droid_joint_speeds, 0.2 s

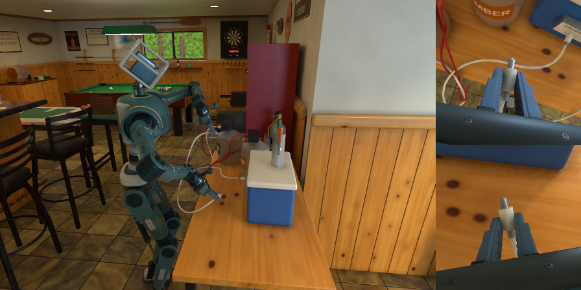R joints 47 76 -96 132 -3 -50 87, 374 -267 900, 68 10 -73, 15 -99 -1, 17. L joints 104 33 -94 127 76 -86 90, 406 69 1122, 43 -4 -90, -10 -100 0, 18. Torso joints 486. Base. Camera 246 -1400 1605, 12 93 -36, 99 -13 -1

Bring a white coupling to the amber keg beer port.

[0.00, 0.01, 0.00, -0.01, -0.01, 0.03, 0.01, 1.00, 0.00, -0.03, 0.00, -0.01, 0.00, -0.01, 0.01, 1.00, 0.000, 0.131, 0.138, 0.02]
